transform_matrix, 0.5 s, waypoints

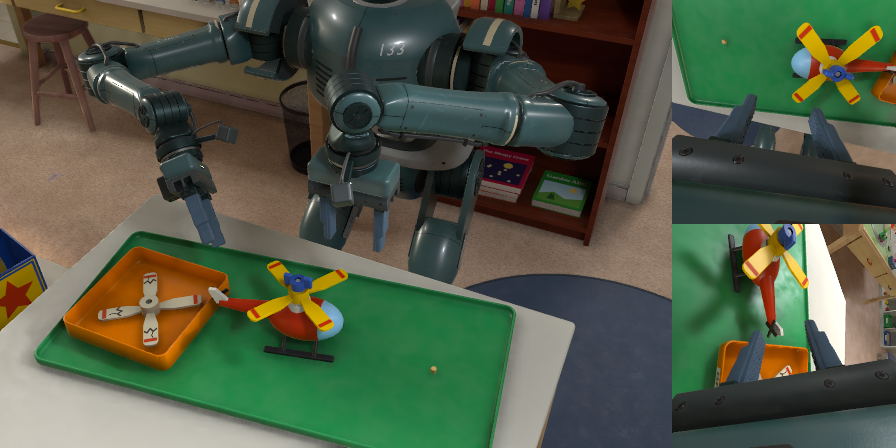R 514 -66 147, 46 62 -64, 66 25 71, 47. L 484 156 205, 0 0 -100, 4 -100 0, 62. Base. Camera 1170 477 848, -69 -35 -64, -43 90 -3
right matrix: -0.599 0.658 0.457 0.514 0.745 0.249 0.619 -0.066 0.293 0.711 -0.639 0.147; gripper: 0.047
left matrix: 0.999 0.040 -0.004 0.484 0.040 -0.999 -0.003 0.156 -0.004 0.003 -1.000 0.205; gripper: 0.062
base: 0.000 0.000 0.000

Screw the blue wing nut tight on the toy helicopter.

done
